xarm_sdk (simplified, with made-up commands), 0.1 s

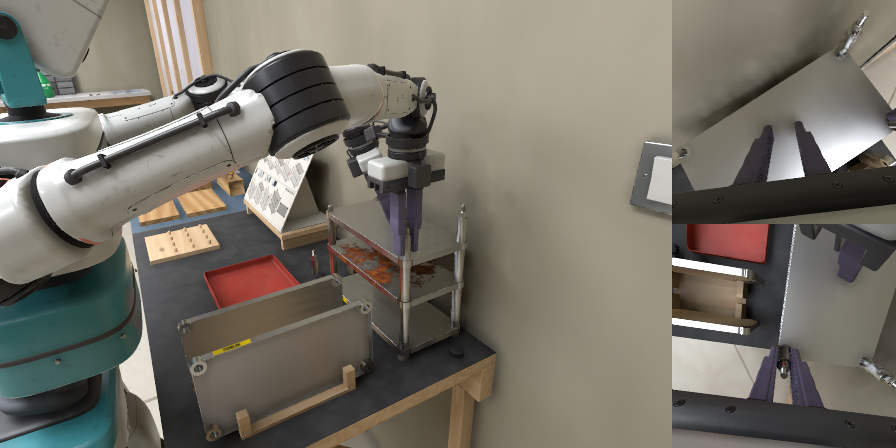R 586 -135 259, 1 0 -100, 100 3 1, 18. L 658 14 249, 32 -14 -94, -39 -92 0, 34. Base. Camera 192 -678 582, 39 84 -38, 89 -44 -5
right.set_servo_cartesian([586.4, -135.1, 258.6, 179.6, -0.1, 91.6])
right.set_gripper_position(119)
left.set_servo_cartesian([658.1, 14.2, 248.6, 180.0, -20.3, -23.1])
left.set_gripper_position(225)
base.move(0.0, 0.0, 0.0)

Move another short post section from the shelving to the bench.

right.set_servo_cartesian([587.9, -135.0, 274.0, 179.9, -0.1, 91.6])
right.set_gripper_position(0)
left.set_servo_cartesian([659.7, 12.9, 233.7, 179.9, -20.0, -23.2])
base.move(-0.2, -0.1, 0.0)
